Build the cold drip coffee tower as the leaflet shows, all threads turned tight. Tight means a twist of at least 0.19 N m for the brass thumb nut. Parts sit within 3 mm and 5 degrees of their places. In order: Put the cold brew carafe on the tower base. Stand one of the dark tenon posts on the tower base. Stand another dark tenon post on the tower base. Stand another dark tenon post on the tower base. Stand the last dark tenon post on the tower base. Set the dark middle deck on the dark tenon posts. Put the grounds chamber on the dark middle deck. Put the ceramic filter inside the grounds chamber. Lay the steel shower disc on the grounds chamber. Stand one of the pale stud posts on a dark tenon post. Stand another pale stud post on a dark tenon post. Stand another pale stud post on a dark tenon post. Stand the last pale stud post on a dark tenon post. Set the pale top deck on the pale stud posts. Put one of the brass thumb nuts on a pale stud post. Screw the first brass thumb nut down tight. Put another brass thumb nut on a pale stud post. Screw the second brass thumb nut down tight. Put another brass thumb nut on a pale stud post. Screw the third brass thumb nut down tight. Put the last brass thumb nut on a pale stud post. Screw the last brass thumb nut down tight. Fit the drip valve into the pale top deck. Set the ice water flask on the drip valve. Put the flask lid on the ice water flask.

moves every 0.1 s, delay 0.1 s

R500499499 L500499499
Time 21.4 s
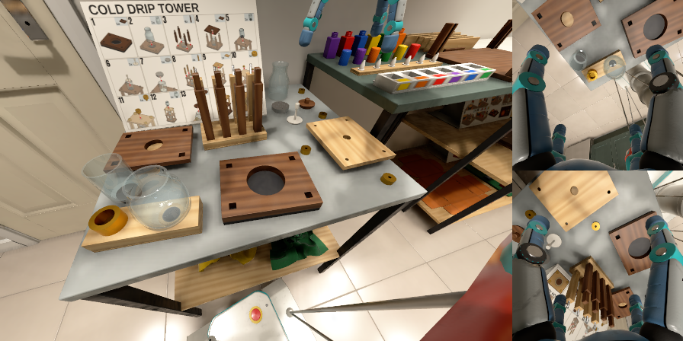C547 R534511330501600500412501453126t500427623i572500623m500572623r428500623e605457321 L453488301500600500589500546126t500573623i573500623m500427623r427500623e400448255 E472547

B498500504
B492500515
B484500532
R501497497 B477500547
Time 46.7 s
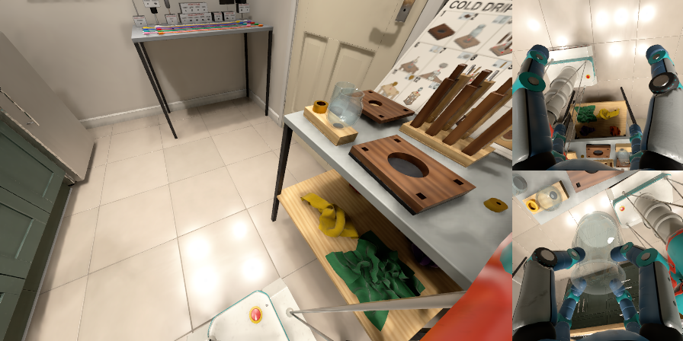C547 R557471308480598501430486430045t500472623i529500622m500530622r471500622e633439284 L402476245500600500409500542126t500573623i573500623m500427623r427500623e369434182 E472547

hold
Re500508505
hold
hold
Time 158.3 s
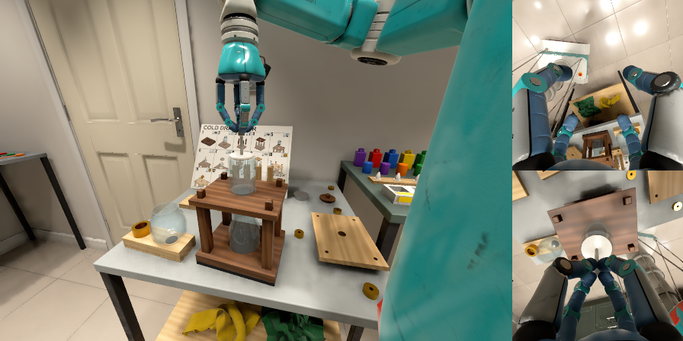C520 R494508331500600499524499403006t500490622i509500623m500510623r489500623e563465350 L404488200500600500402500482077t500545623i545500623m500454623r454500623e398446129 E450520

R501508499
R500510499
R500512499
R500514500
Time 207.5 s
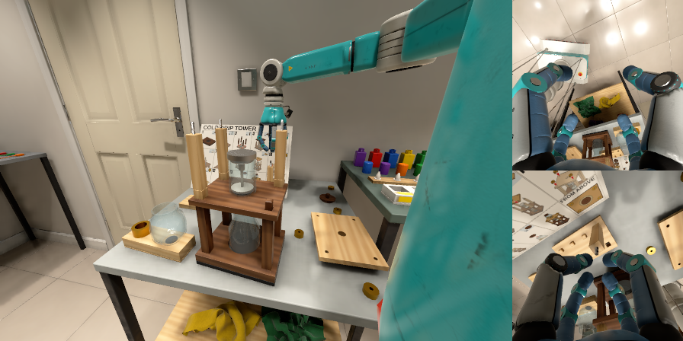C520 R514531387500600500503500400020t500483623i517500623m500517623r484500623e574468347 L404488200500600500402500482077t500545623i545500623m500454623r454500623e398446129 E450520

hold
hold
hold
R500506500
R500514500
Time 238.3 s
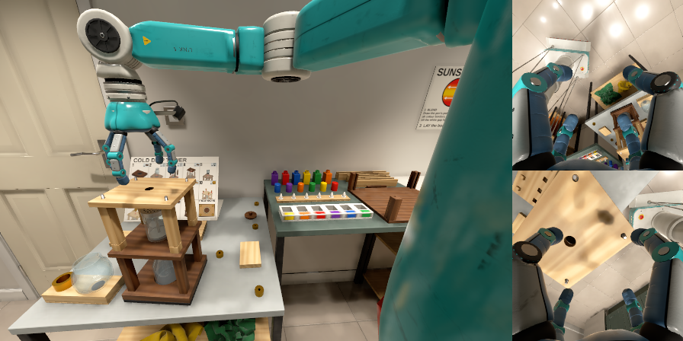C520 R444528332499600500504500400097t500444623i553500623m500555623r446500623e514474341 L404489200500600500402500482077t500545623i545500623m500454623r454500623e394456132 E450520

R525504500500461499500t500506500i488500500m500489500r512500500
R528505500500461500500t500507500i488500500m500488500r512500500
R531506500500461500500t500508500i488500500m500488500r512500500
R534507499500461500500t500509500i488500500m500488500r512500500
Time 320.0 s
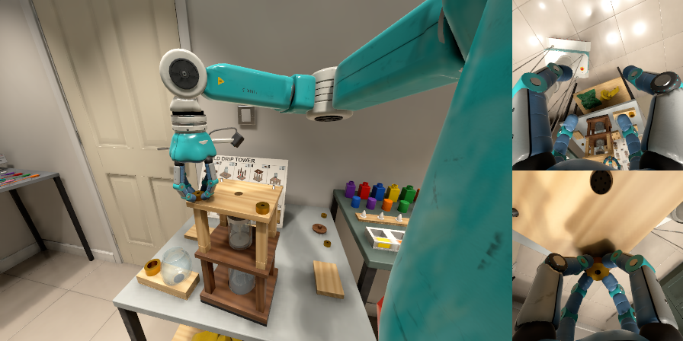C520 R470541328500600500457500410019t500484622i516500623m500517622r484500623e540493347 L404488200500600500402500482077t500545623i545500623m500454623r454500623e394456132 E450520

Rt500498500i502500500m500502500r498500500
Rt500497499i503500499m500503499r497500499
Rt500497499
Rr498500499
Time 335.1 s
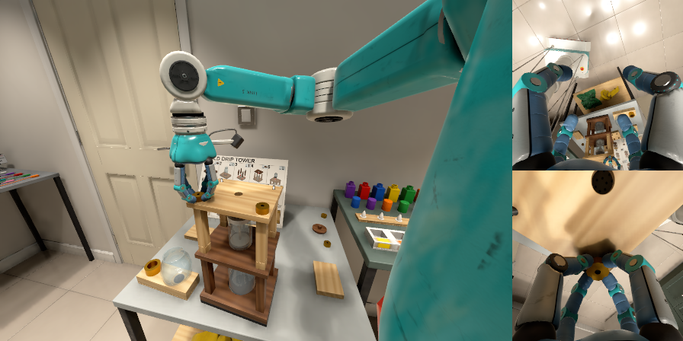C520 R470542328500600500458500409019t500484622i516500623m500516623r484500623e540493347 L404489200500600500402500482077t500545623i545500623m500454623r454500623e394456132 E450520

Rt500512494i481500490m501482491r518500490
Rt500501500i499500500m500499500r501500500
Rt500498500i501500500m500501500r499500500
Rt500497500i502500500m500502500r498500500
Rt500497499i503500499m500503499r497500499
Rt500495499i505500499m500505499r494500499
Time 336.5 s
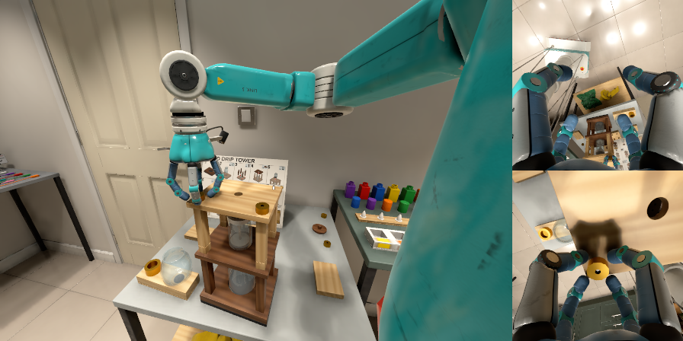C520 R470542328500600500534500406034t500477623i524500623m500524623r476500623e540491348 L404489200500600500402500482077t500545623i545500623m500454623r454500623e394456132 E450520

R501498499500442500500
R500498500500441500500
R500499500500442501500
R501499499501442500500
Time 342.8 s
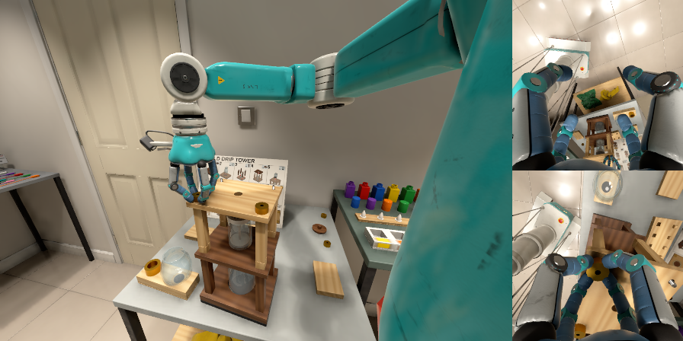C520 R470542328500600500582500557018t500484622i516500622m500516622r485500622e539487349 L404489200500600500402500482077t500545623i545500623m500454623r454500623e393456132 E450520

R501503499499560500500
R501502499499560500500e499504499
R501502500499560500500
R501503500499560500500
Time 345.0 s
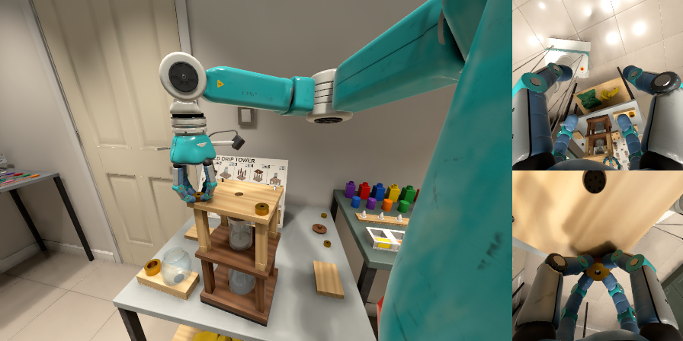C520 R470542328500600500446500416018t500484622i516500622m500516622r484500622e539494347 L404489200500600500402500482077t500545623i545500623m500454623r454500623e394456132 E450520

R501499500500511500500
hold
hold
R501499499500501500500
hold
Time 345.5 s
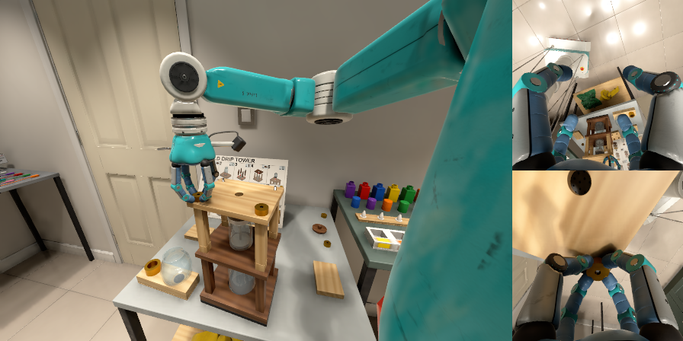C520 R470542328500600500436500423018t500484622i516500622m500516622r484500622e540495347 L404489200500600500402500482077t500545623i545500623m500454623r454500623e394456132 E450520

R501499499500502500500
R501499499500507500500
R501499499500512500500
R501499499500514500500
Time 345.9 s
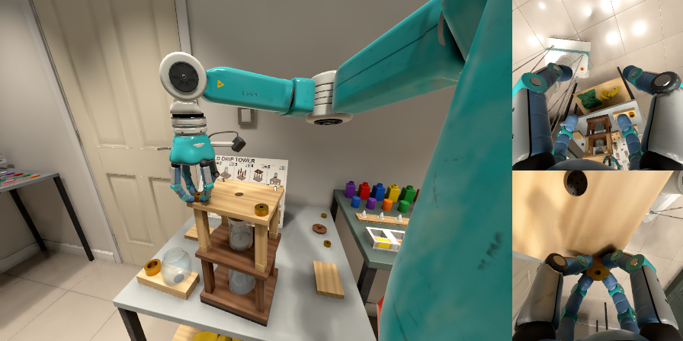C520 R470542328500600500431500427018t500484622i516500622m500516622r484500622e540495347 L404489200500600500402500482077t500545623i545500623m500454623r454500623e394456132 E450520

R501499500500514500500
R501499500500509501500
hold
R501499499500502500500
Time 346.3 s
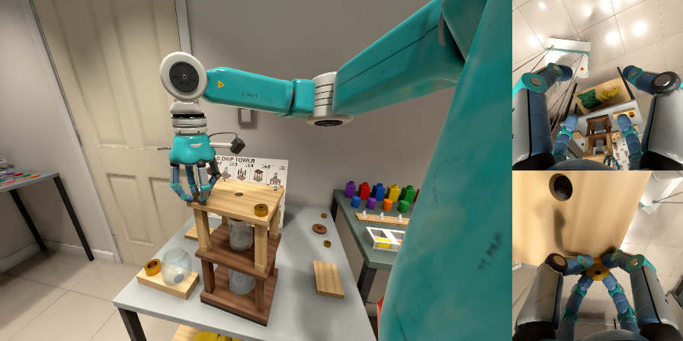C520 R470542328500600500422500438018t500484622i516500622m500516622r484500622e540495347 L404489200500600500402500482077t500545623i545500623m500454623r454500623e394456132 E450520

hold
hold
Rt500524484i467500476m501466474r533500475
Rt500509496i487500494m500486494r513500494
Rt500499500i501500500m500501500r499500500
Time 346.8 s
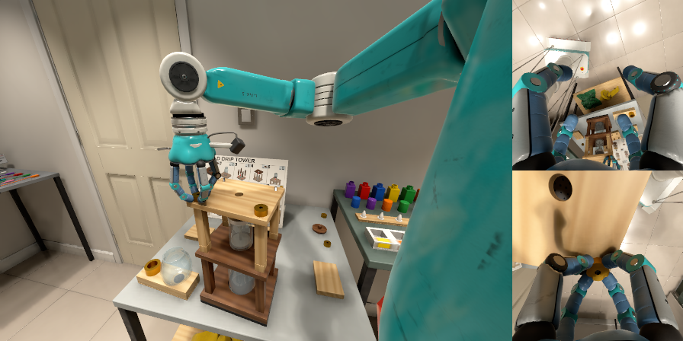C520 R470542328500600500421500438018t500484622i516500622m500516623r484500622e540495347 L404489200500600500402500482077t500545623i545500623m500454623r454500623e394456132 E450520

Rt500498500i502500500m500502500r498500500
Rt500497500i503500500m500503500r498500500
Rt500497500i503500500m500503500r497500500
Rt500492500i508500500m500509500r493500500
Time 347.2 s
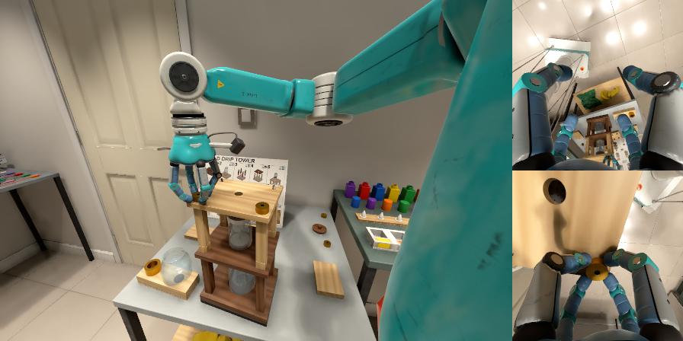C520 R470542328500600500421500439024t500481623i519500622m500519623r481500623e540495347 L404489200500600500402500482077t500545623i545500623m500454623r454500623e394456132 E450520

Rt500492500m500511500r491500500
Rt500493500m500511500r494500500
Rt500495501i503500501m500508500
R501497500m500501501
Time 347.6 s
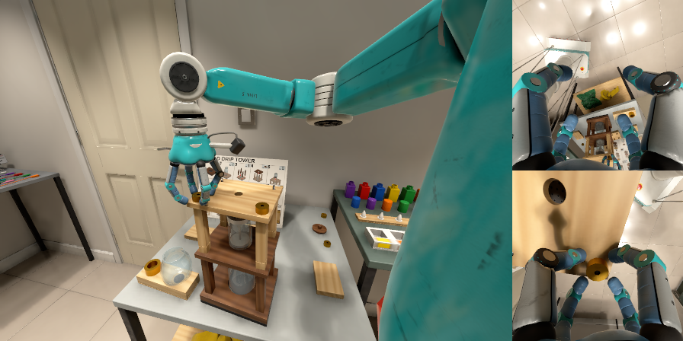C520 R470542328500600500421500439042t500473622i526500622m500529623r474500623e540495347 L404489200500600500402500482077t500545623i545500623m500454623r454500623e394456132 E450520

R501489500t500501500i497500499m500496499r503500499
R502480500t500510497i486500495m500484495r514500495
R509474503t500518493i476500489m500475489r524500489
R518474508500498500500t500502500i499500500m500498500r501500500
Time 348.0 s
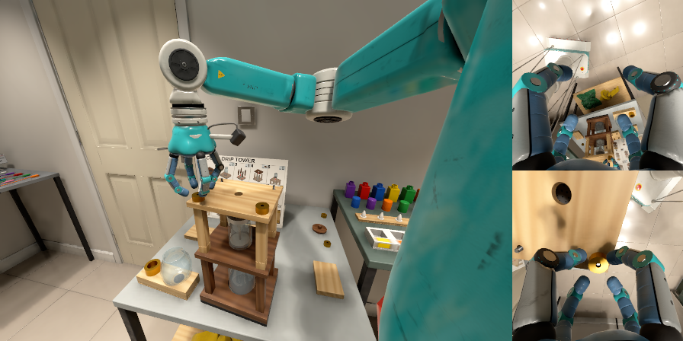C520 R471537328500600500421500439031t500477622i519500621m500522621r480500620e540493347 L404489200500600500402500482077t500545623i545500623m500454623r454500623e394456132 E450520

R523482511500488500500t500493503i511500504m500509504r489500504
R525492511500478500500
R527499512500469500500
R530501514500464500500
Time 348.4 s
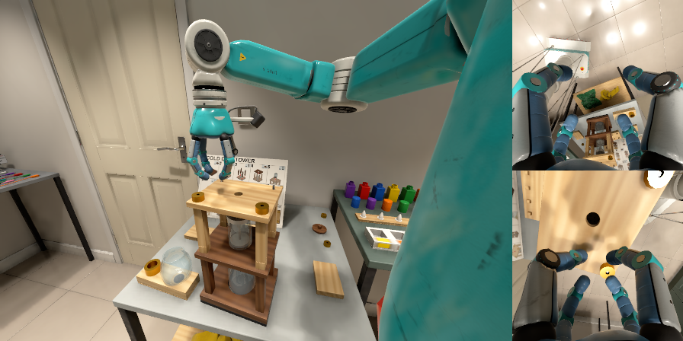C520 R481531333500600500436500423037t500474623i524500622m500524623r476500622e549488349 L404489200500600500402500482077t500545623i545500623m500454623r454500623e394456132 E450520

R534502516500463500500r498500501
R537503517500463500500
R540505519501462500500
R542506520501462500500
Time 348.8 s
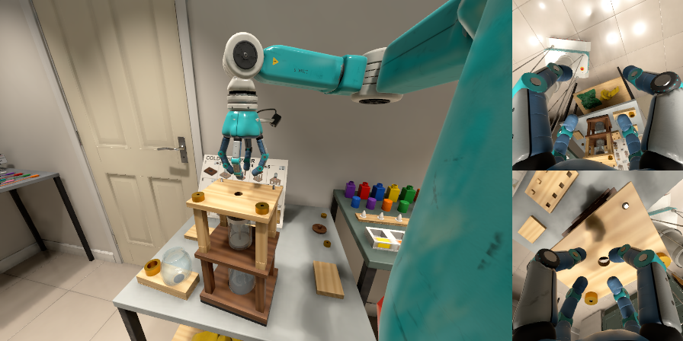C520 R496533340500600500486500401039t500473623i526500623m500526623r473500623e565484349 L404489200500600500402500482077t500545623i545500623m500454623r454500623e394456132 E450520

R542506520501462500500
R542506520501462500500
R542506520500462500500
R543506521500461500500
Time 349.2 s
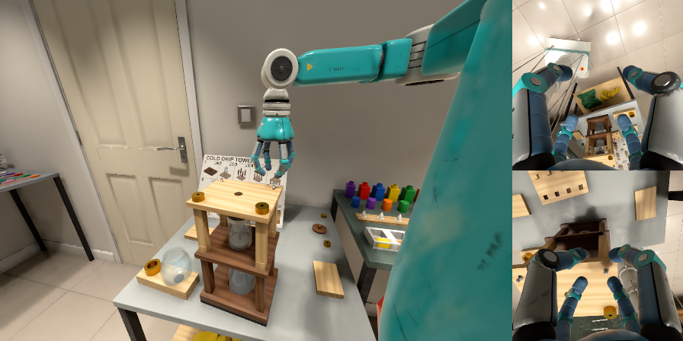C520 R514536349499600500541500409039t500473623i526500623m500526623r473500623e583475344 L404489200500600500402500482077t500545623i545500623m500454623r454500623e394456132 E450520

R543506521501461500500
R543506520501462500500
R542506520501462500500
R542506520501462499500
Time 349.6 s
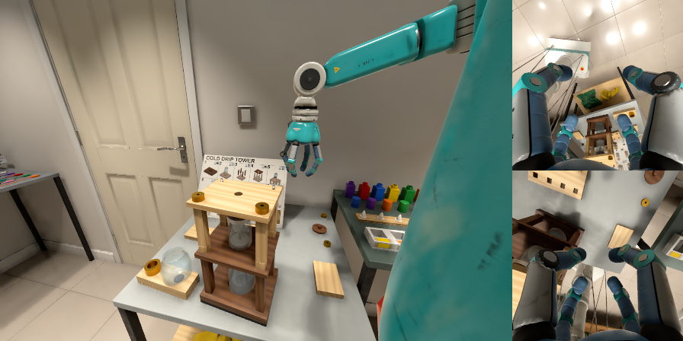C520 R532539358499600500584500445039t500473623i526500623m500526623r473500623e595462336 L404489200500600500402500482077t500545623i545500623m500454623r454500623e393456132 E450520

R542506520501461499500
R540508520501462500500
R538511518501462500500
R535514516501462500500
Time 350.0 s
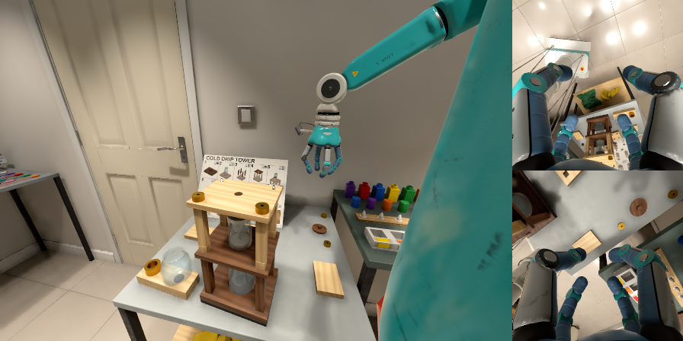C520 R549542366500600500600500498039t500473623i526500623m500526623r473500623e599451330 L404489200500600500402500482077t500545623i545500623m500454623r454500623e394456132 E450520

R531518515500461500500
R527524514500463499500
R524536512501477499500
R522547510501491500500
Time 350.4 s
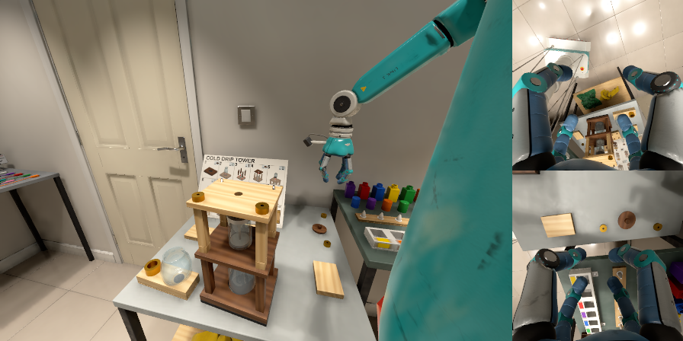C520 R562552372500600500587500549039t500473623i526500623m500526623r473500623e599452330 L404489200500600500402500482077t500545623i545500623m500454623r454500623e394456132 E450520

R515555506500498500500
R508558503e497546512
R503560501
R500558501
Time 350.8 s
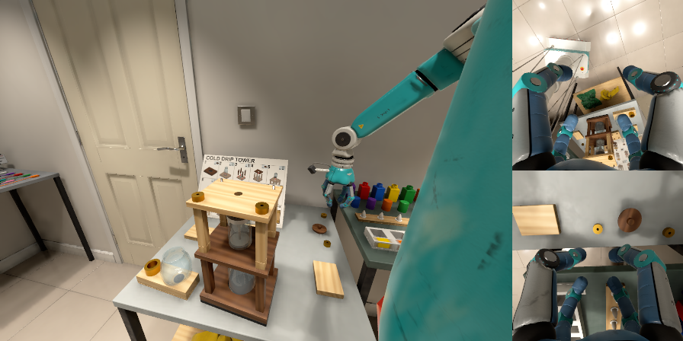C520 R568576375500600499585500552039t500473623i526500623m500526623r473500623e599469334 L404488200500600500402500482077t500545623i545500623m500454623r454500623e393456132 E450520

R500554499
R500547499
R500537500
R500529500
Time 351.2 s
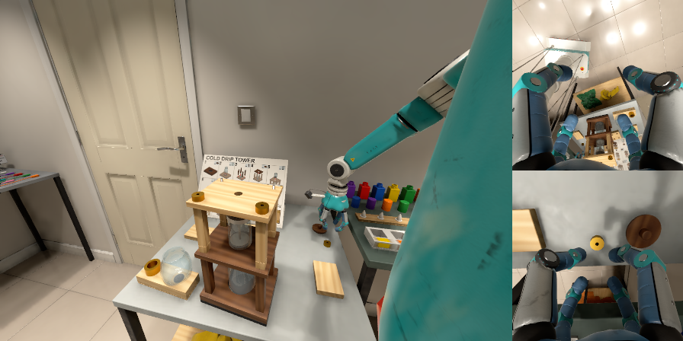C520 R568599375500600499585500552039t500473623i526500623m500526623r473500623e596489336 L404488200500600500402500482077t500545623i545500623m500454623r454500623e394456132 E450520

R500519500
R500512499
R500505500
hold
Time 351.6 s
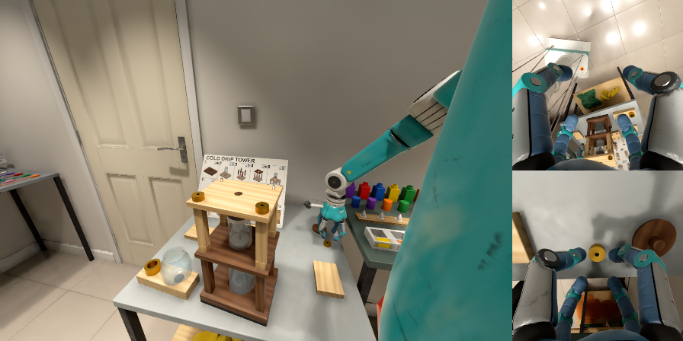C520 R568607375500600500585500552039t500473623i526500623m500526623r473500623e593498336 L404488200500600500402500482077t500545623i545500623m500454623r454500623e394456132 E450520

hold
hold
R501505500
R502511499
R501516499
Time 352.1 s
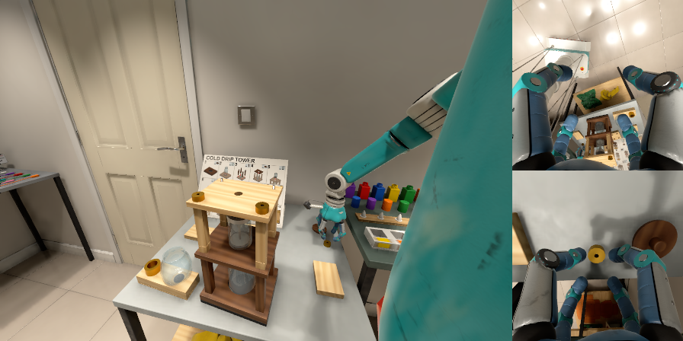C520 R568608375500600500585500552039t500473623i526500623m500526623r473500623e593499336 L404488200500600500402500482077t500545623i545500623m500454623r454500623e394456132 E450520

R501518499
R500515499
R500510500
hold
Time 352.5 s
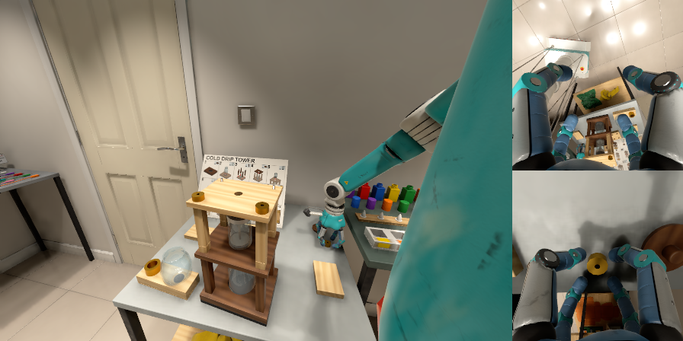C520 R568615375500600500585500552039t500473623i526500623m500526623r473500623e590506335 L404488200500600500402500482077t500545623i545500623m500454623r454500623e394456132 E450520

hold
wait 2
Rt500505500i497500500m500496500r505500500
Rt500506500i496500500
Rt500506500i496500500m500495500r505500500
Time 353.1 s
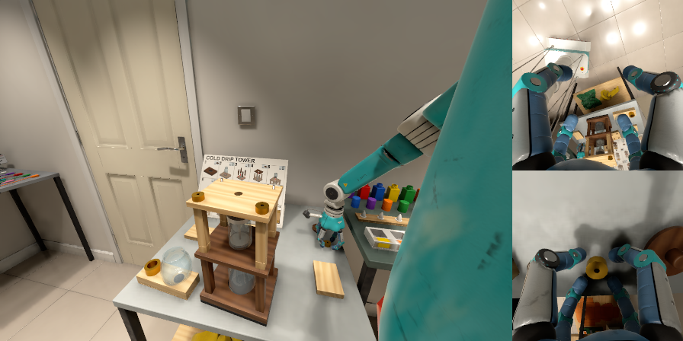C520 R568617375500600500585500552038t500474623i526500623m500526623r474500623e589507335 L404488200500600500402500482077t500545623i545500623m500454623r454500623e394456132 E450520

Rt500506500i496500500m500495500r506500500
Rt500506500i496500500m500495500r506500500
Rt500506500i496500500m500495500r506500500
Rt500506499i496500500m500495500r506500499
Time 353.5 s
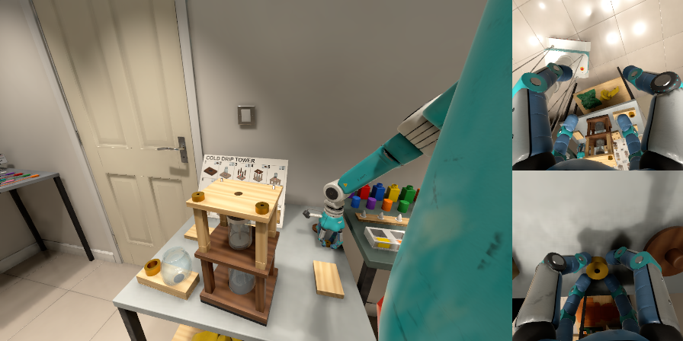C520 R568617375500600500585500552025t500482624i521500623m500520623r480500624e589507335 L404488200500600500402500482077t500545623i545500623m500454623r454500623e394456132 E450520

Rt500500499i496500500m500500499r501500499
Ri495500500m500500499
Rt500508497i492500497m500490496r510500496
Rt500522489i475500485m500472484r529500483
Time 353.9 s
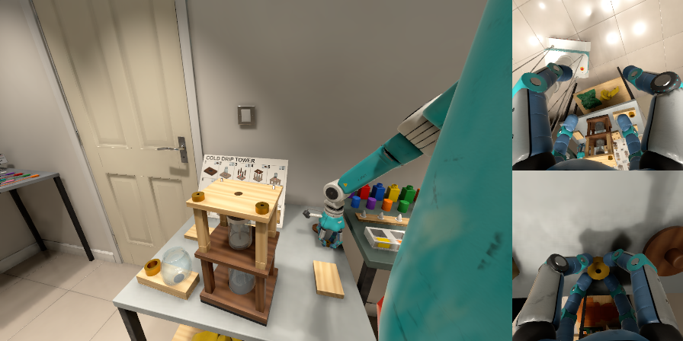C520 R568617375500600500585500552024t500483624i518500623m500520623r481500624e589507335 L404488200500600500402500482077t500545623i545500623m500454623r454500623e394456132 E450520

Rt500527483i468500476m500464476r536500474
R501498499r534500475
R501490499m500466476
R500479500
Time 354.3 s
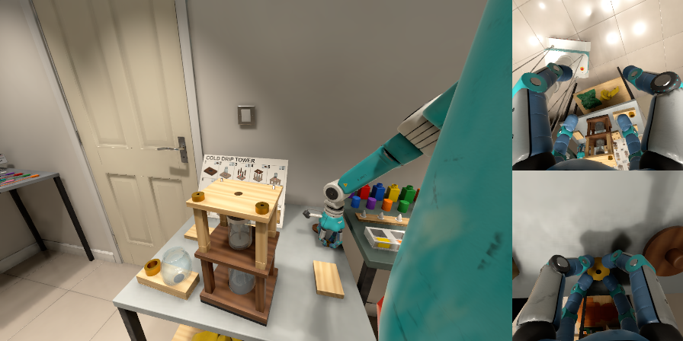C520 R568617375500600500585500552019t500486623i516500622m500518623r484500623e590507335 L404488200500600500402500482077t500545623i545500623m500454623r454500623e394456132 E450520

R500468500t500524484
R500459499
R497450497
R491445494500499500500t500526482i468500475m500465474r535500473
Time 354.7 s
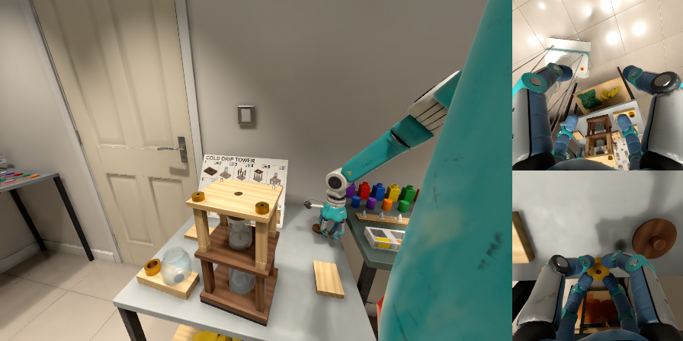C520 R568604375500600500585500552019t500486623i516500622m500518623r484500623e594495336 L404488200500600500402500482077t500545623i545500623m500454623r454500623e394456132 E450520

R486448491500494500500
R482456488500487500500t500528479i465500471m500462469r538500468
R480463488499476500500t500531476i462500467m500459465r541500464
R480468488499467500500t500530477i463500468m499460466r540500465
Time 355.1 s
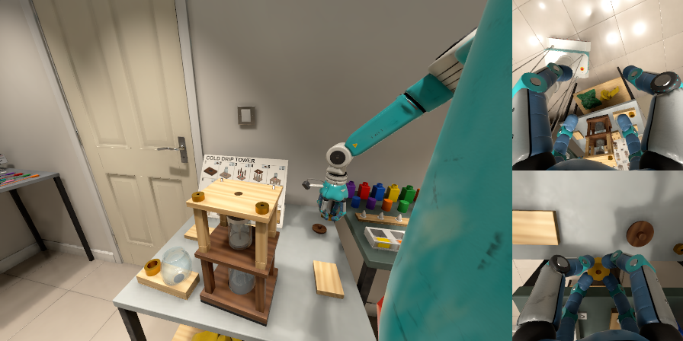C520 R562583371500600501580499560018t500486623i516500622m500518623r484500623e598477336 L404488200500600500402500482077t500545623i545500623m500454623r454500623e394456132 E450520

R478469486500463500500t500525483i469500476m499465475r535500474
R474467484500462500500t500524484i470500478m499467477r533500476
R471464482500462500500m499466477
R469463481500462500500m499466477
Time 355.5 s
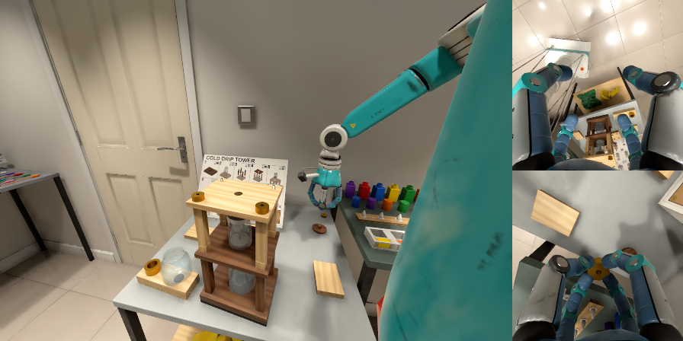C520 R552570365500600500539500592018t500486623i516500622m500518623r484500623e598468335 L404488200500600500402500482077t500545623i545500623m500454623r454500623e393456132 E450520

R469463480500462500500m499466477
R468463480500462500500m499466477
R467463480500462500500m499466476
R467463480500461500500
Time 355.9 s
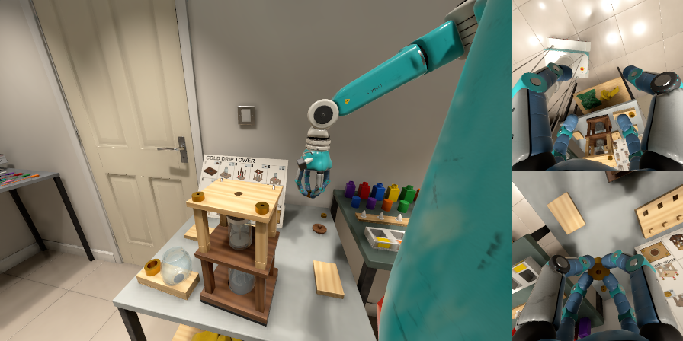C520 R539554357500600500483500599019t500486623i516500622m500518623r484500623e597463335 L404488200500600500402500482077t500545623i545500623m500454623r454500623e394456132 E450520

R469464481500462500500
R471466482500462499500
R475471484500462499500
R478475486500462500500e488505508
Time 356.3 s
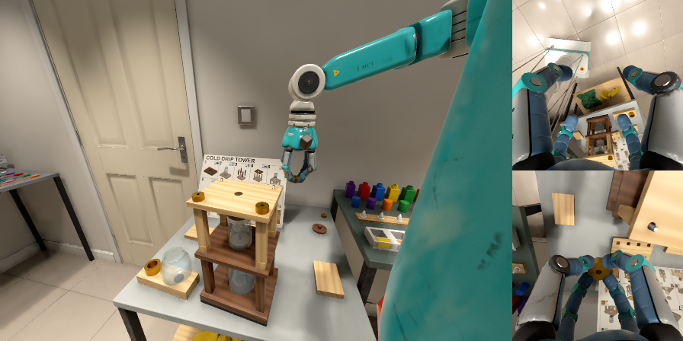C520 R525539349500600500432500574019t500486623i516500622m500518623r484500623e593464338 L404488200500600500402500482077t500545623i545500623m500454623r454500623e394456132 E450520

R482480488500467500500e489502507
R484484490500473500500
R483488489499484500500m499466477
R481491488m499466477
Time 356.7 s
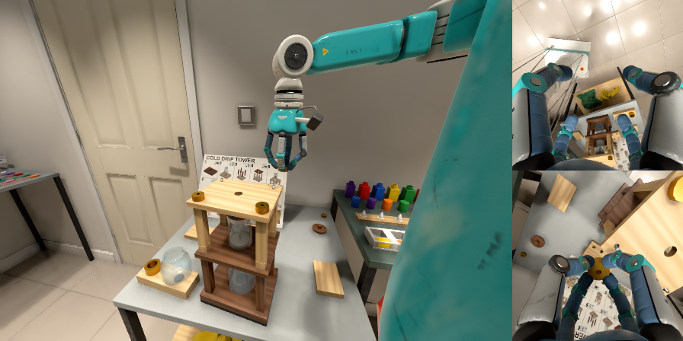C520 R517530344500600500405500532019t500486623i516500622m500518623r484500623e588466341 L404488200500600500402500482077t500545623i545500623m500454623r454500623e394456132 E450520

R488500492500500500500m499466476
R496508497m499466476
R501507499m499466476
R501502500m499466477
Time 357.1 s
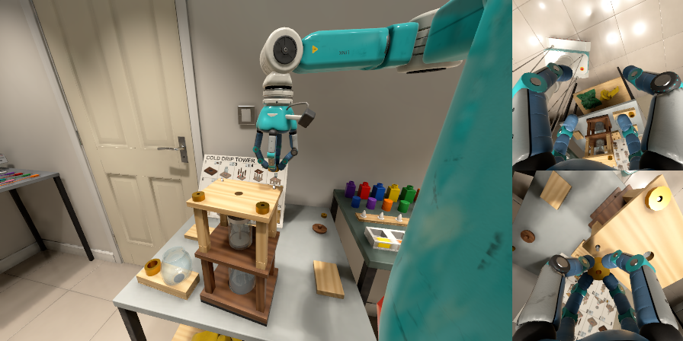C520 R511530341500600500404500528019t500486623i516500622m500518623r484500623e583470344 L404488200500600500402500482077t500545623i545500623m500454623r454500623e394456132 E450520

Rm498466477
Rm498466476
Rm498466476
Rm498466476
